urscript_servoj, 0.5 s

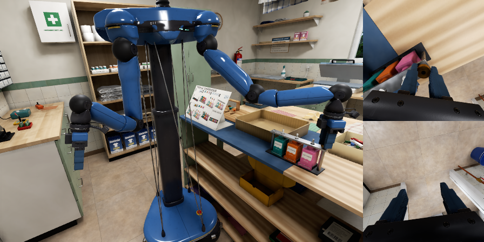R joints 46 -3 134 0 -112 34, 326 -471 181, 22 -23 -95, 96 20 18, 69. L joints 32 43 60 0 -102 -152, 584 526 145, 0 0 -100, 86 -50 0, 26. Torso joints 796. Base. Camera 1008 -289 555, -88 31 -36, 36 93 -5
servoj([0.8036, -0.0527, 2.3321, -0.0019, -1.9519, 0.5884]) # right
rq_move(69) # right
servoj([0.5511, 0.7475, 1.0390, -0.0009, -1.7839, -2.6498]) # left
rq_move(183) # left
set_torso([0.796])
set_base([0.000, 0.000, 0.0000])

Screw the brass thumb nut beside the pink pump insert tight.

servoj([0.5508, 0.7429, 1.0410, -0.0001, -1.7811, -2.9287]) # left
rq_move(156) # left
